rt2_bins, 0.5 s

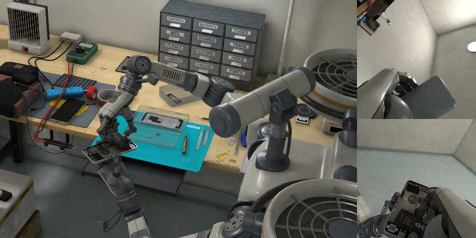R 481 -137 921, -25 25 -94, 63 77 4, 25, tips 16 19 107, 16 75 108, 6 44 74, -10 40 66, -22 39 60. L 495 -89 913, 5 3 100, -82 57 3, 65, tips 16 -7 124, 21 -87 125, 4 -87 125, -13 -87 122, -27 -83 109. Camera -4 1098 1894, 21 -80 -56, -96 -29 6

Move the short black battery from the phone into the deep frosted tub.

0 128 126 122 133 129 121 187 128 128 128 128 128 128 128 128 128 128 128 128 128 128 128 128 128 128 128 128 128 122 128 128 128 128 128 128 128 128 128 128 128 128 128 128 128
